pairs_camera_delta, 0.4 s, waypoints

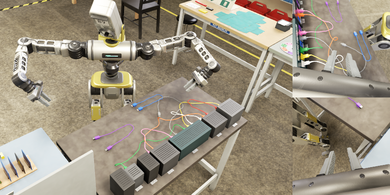R -574 27 1641, 54 61 57, 6 65 -76, 33. L 251 -56 1727, -73 62 28, -26 -64 73, 26. Base. Camera 1289, 8 -76 -65

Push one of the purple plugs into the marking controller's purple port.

R: position x=+0 y=+0 z=+0 rotation rx=+0.0 ry=+0.0 rz=+0.1 | L: position x=+1 y=-1 z=+1 | base forward=+0 left=+0 turn_left=+12.8
